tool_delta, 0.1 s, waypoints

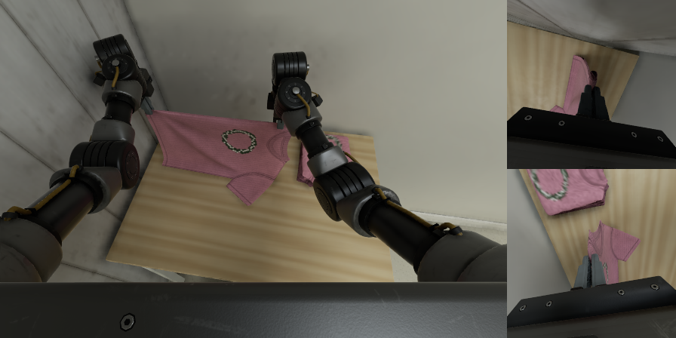R 85 561 516, 1 100 9, -14 9 -99, 4. L -340 561 579, 1 100 9, 14 -9 99, 4. Base. Head 0 58. Camera 816, 0 85 53, 100 0 0

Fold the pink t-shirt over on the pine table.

R500499493500500500496 L500500494500500500497 B500500500 E502500
